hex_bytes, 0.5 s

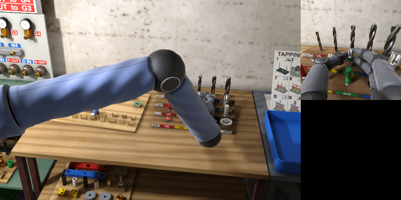R 227 869 1426, 5 13 99, 100 2 -6, 12, tips 0 -18 176, 15 16 178, -15 17 178. Base. Camera 967, 0 53 85, 100 -1 0

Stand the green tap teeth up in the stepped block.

7A180180F800800800FFF800800800800800800800800800800800800
